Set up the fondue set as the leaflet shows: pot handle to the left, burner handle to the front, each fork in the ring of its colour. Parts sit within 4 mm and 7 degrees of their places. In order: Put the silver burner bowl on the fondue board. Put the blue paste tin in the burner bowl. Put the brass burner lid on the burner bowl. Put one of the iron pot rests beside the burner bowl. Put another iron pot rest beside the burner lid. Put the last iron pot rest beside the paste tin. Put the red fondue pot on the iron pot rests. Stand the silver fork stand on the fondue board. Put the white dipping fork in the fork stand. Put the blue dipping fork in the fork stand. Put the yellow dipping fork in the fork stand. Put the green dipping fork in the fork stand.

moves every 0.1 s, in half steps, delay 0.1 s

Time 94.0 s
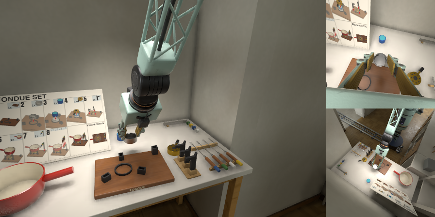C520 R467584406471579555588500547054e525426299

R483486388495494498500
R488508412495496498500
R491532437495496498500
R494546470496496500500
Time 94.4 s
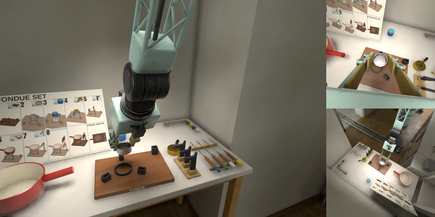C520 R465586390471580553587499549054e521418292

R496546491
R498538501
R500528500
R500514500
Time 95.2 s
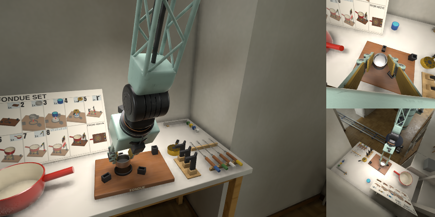C520 R465595389470580552587500550054e520424295

hold
R500502500
R500506500
R499510498
R499510498
R502510499
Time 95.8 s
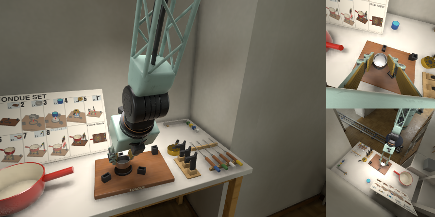C520 R465597388470580552587500550054e519426295

R502508499
R500508500
R500508500
R500510500
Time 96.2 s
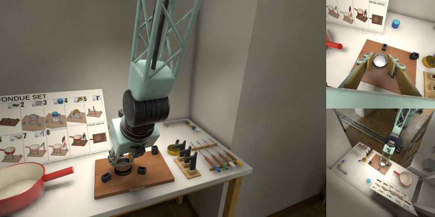C520 R465599388470580552587500550054e519427296

R500508500
R500510500
R500510500
R500510500
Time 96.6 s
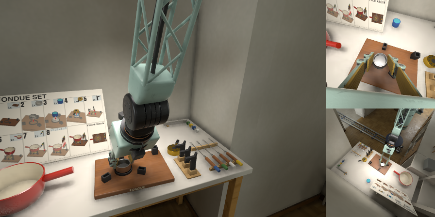C520 R465601388470580552587500550054e518429297

R500510500
hold
R500502500
hold
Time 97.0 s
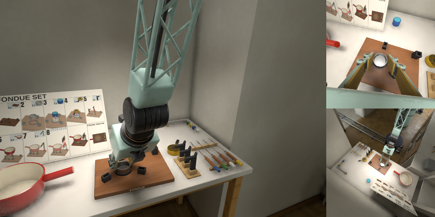C520 R465602388470580552587500550054e518430297

R500502500
hold
R500502500500500500516
hold
hold
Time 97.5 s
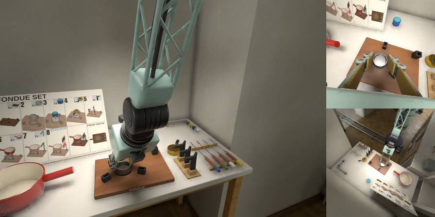C520 R465603388470580552587500550069e518430297

hold
hold
hold
R503476497
R504452498
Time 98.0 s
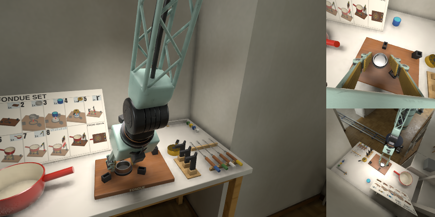C520 R465599388470580552587500550071e518429297

R497438525499500498500
R486444562497502497500
R478454584
R476456596
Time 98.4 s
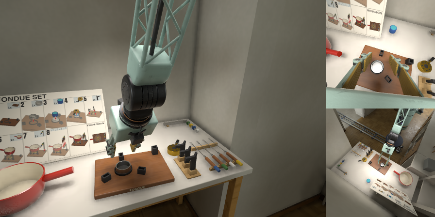C520 R463589399471581551587500549071e521425296

R475462603500502500500
R472462606500502500497
R470460607503502501500
R472464606
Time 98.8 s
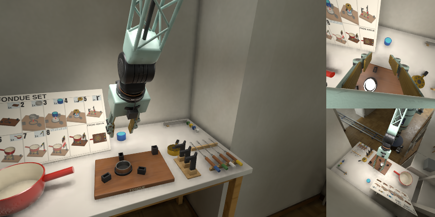C520 R457580422473583549588500548068e522433301

R472466602503502503500
R475474597
R477488587505502502500
R478504578505502502500
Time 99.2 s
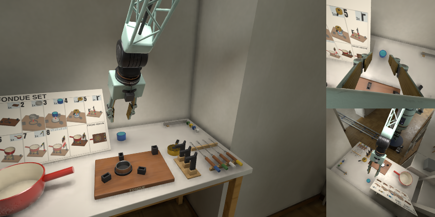C520 R451574444474584548588500547068e521450308

R480530567505502502500
R484552556505502502500
R486566540
R491572525
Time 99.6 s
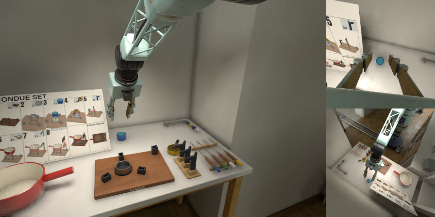C520 R448583454475584548589500546068e520474313

R495564513505502502500
R499554507
R499540503
R500528500
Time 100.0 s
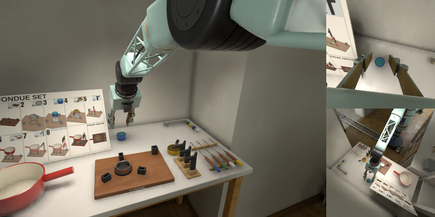C520 R448595455475584549589500545068e519485315

R498514501
R498506501
hold
hold
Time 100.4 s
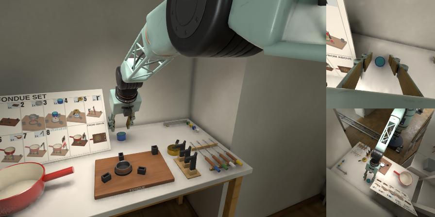C520 R448597456475583550589500545068e519486315

hold
R501520497505500502500
R503536497509500505500
R502538499
R502524499503500501500
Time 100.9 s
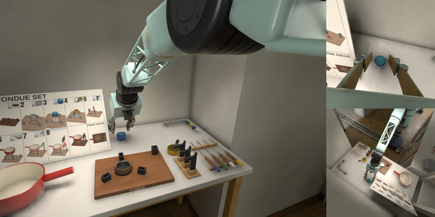C520 R448602455473581553589500545068e519485315

R500512500
hold
hold
R500500500500500500469
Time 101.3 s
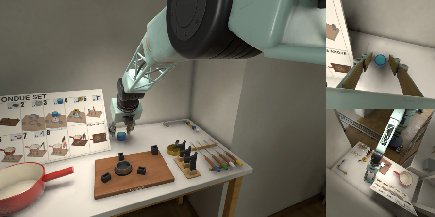C520 R448604455473580553589500545068e519486315

hold
hold
hold
hold
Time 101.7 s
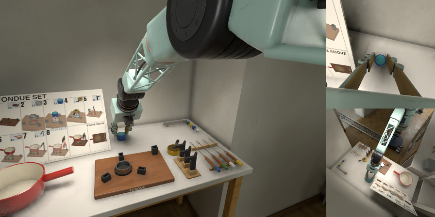C520 R448604455473580553589500545046e519486315

hold
hold
hold
R500472496
R503446490
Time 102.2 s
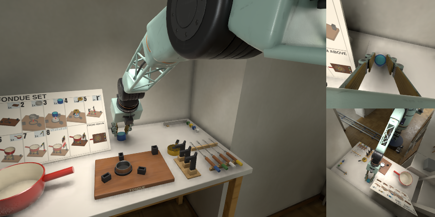C520 R448601455472579554589500545046e519484315

R509434470
R512452450497498497500
R516466429
R521472418495498498500
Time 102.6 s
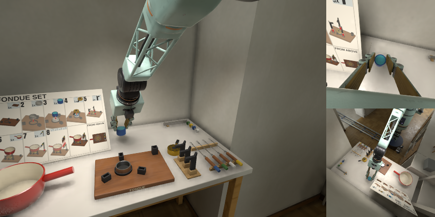C520 R451591445472579555589500546046e520461311

R524478406495498498500
R527476396
R527472385494498496500
R530472382491496495500
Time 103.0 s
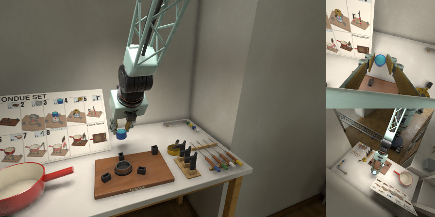C520 R456585423470578555588500547046e521436302

R530474382
R527476385494498496500
R519482397494498496500
R520492416494498496500
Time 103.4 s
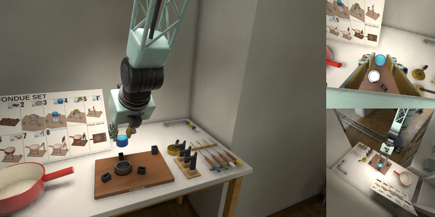C520 R463580399470579554587499549046e522418292

R514512438
R509530458
R504544479497498499500
R501544493
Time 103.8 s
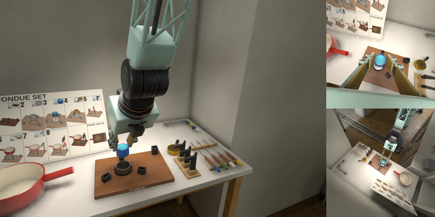C520 R465585388470580552587500550046e522417291

R500536500
R498524501
R500514500
R500508500
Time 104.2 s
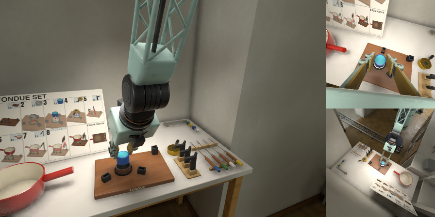C520 R465591388470580552587500550046e520421293

hold
hold
R500500500
R500504500
R500508500
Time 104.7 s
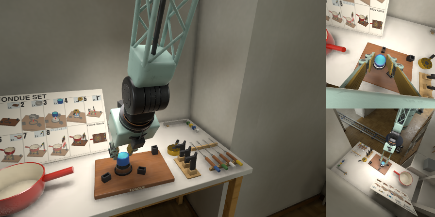C520 R465591388470580552587500550046e520421293

R500510500
R500510500
R500510500
R500512500
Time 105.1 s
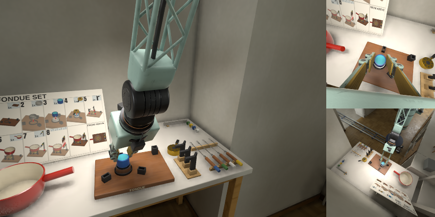C520 R465594389470580552587500550046e520423294

R500512500
R500512500
R500510500
R500510500
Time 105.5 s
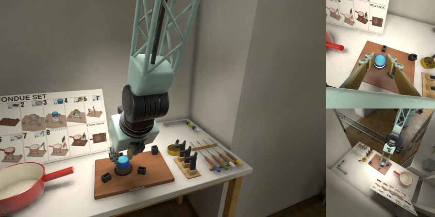C520 R465596389470580552587500550046e519425295

R502510499
R500510500
R500510500
R500510500
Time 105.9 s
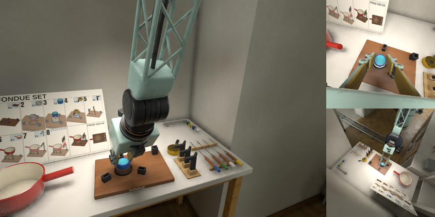C520 R465599389470580552587500550046e519427296

hold
hold
R500502500500500500510
R500500500500500500514
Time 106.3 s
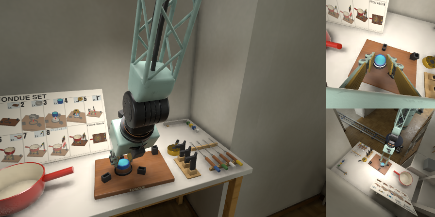C520 R465599389470580552587500550046e519427296

hold
hold
hold
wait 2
R511478500501490491500
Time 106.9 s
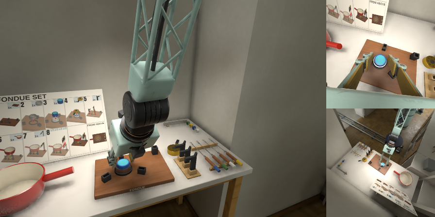C520 R465599389470580552587500550060e519427296

R525458503502478480505
R538450515501466470500
R545462525498458464507
R543474530498460468500
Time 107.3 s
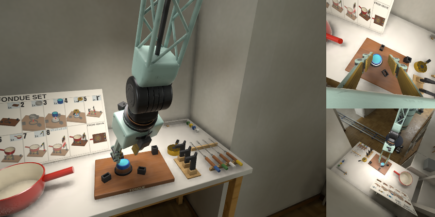C520 R471591391474584548574486566067e525420295

R539480527498466475500
R535488529497468477504
R535484529498466479500
R530484527498462479500
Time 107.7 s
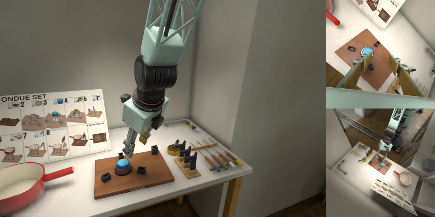C520 R479587397479589540550474583071e530419297

R526486526498462479500
R530484531497458477503
R540480540498444473500
R554476554498434468504
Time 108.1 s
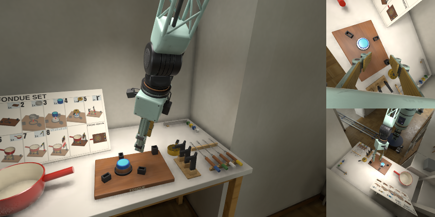C520 R485583403483593532515470594074e535421300

R565476558496438474500
R571476557494446481500
R573484557492446486505
R568498555492442486500
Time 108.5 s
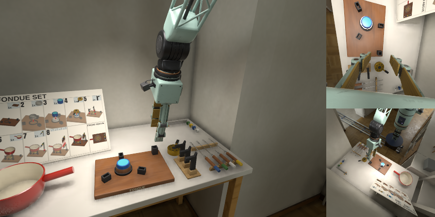C520 R500578415487597521466476591081e544428308

R560512553491438484500
R553534545491432484500
R544556538489430483500
R529574525491436484500
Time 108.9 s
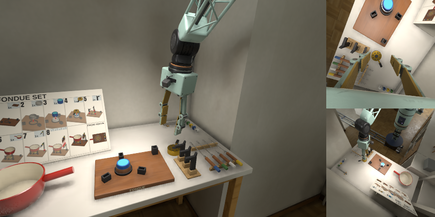C520 R513581426491599507424489564083e550449319

R515578516494446485500
R507568506497462488500
R501558502500476494500
R498538501501488497500
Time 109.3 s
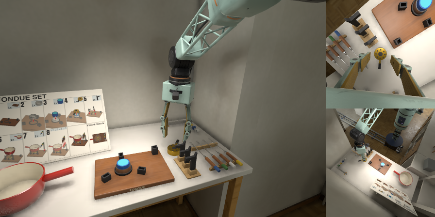C520 R516596428499600499406500533083e547469324

R498524501
R498512501
hold
hold
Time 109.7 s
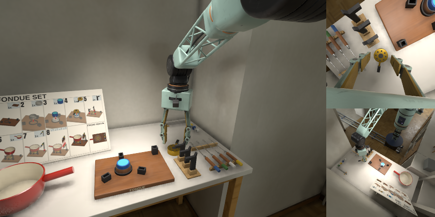C520 R516600429500600500405500530083e547472324

hold
R498522501
R498540501
R500546500
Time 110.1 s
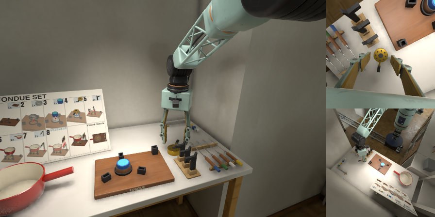C520 R516605429500600500405500530083e547475324

R500528500
R498512501
hold
hold
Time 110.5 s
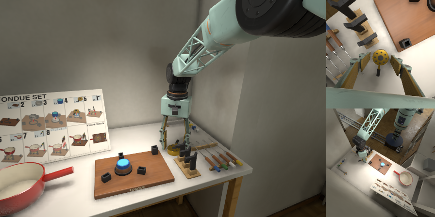C520 R516609429500600500405500530083e547478325

R500500500500500500470
hold
hold
hold
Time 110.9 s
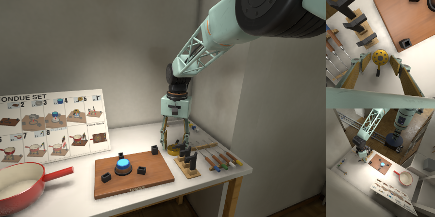C520 R516609429500600500405500530063e547478325

hold
hold
hold
hold
R500474500500514500500
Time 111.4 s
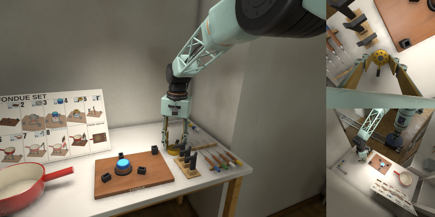C520 R516609429500600500405500530063e547478325

R497446497500530500500
R487426488500550500500
R474430478499568498500
R459446467497574499500
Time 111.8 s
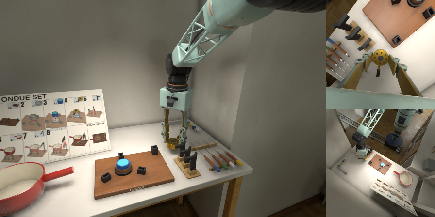C520 R512594425500600501427499568063e545464322

R445460460497572499500
R435474453497570499500
R431476448497570499500
R431478446498570501500
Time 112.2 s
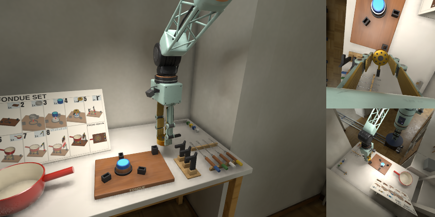C520 R500589416500600501466499594063e537453316

R431478448498570501500
R433480447498570501500
R434482449498570501500
R435482451496572502500
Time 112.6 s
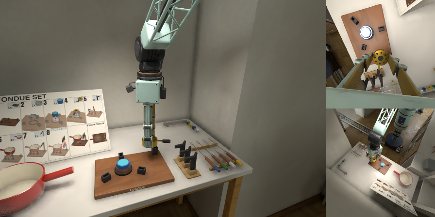C520 R485585405500600501520499598063e528445309

R438480454496572502500
R439482451498570501500
R440486453498570501500
R444492458498570501500
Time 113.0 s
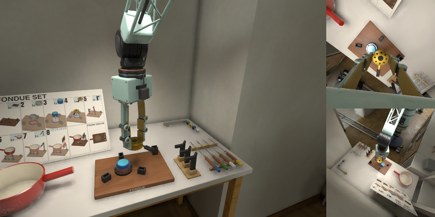C520 R471581394500600501568499573063e520439303

R457508468498568501500
R472526479498558501500
R487536490499544503500
R495540498499526503500
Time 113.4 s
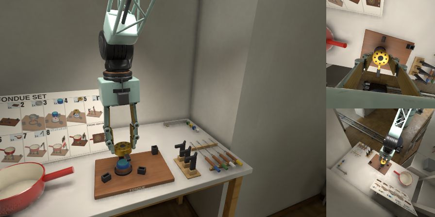C520 R465586389501600500593499537063e516441301

R500534500501510502500
R500530500
R500520500
R500510500500500500500
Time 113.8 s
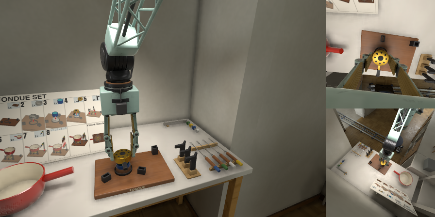C520 R465592389500600500594500533063e515445303

hold
R500500500
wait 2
R500502500
R500506500
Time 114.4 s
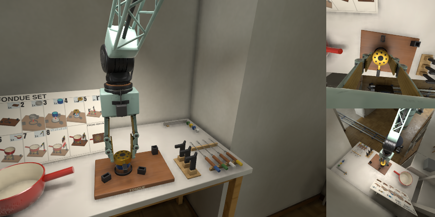C520 R465593389500600500594500533063e515446303

R500510500
R500510500
R500510500
R500510500
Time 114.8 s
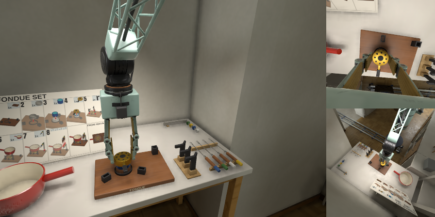C520 R465595389500600500594500533063e515447303

R500510500
R500510500
R500512500
R500512500
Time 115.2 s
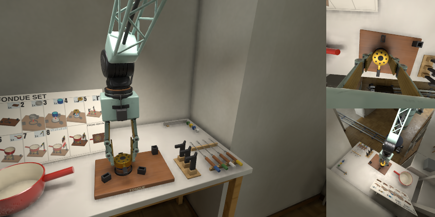C520 R465597389500600500594500533063e514449304

R500510500
R500508500
R500510500
R500510500
